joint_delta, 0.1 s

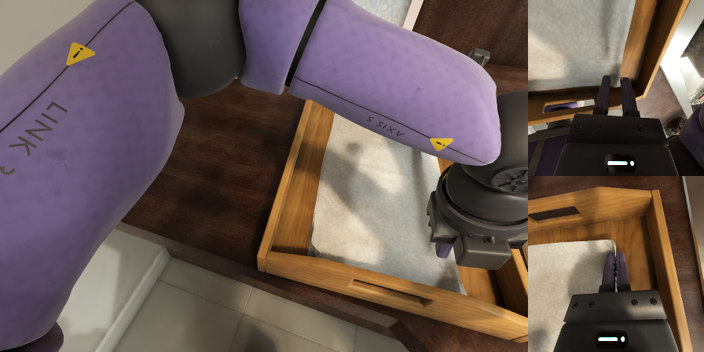R joints 91 15 -101 37 -118 29 42, 648 -135 30, 81 4 -58, 5 -100 0, 2. L joints 119 -1 -106 94 -79 57 98, 337 -136 67, 15 -29 -95, 6 -95 30, 16. Torso joints 289. Camera 133 25 349, 62 23 -75, 34 -94 0

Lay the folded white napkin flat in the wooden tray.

R500500500499500500500498 L521540503538527542483493
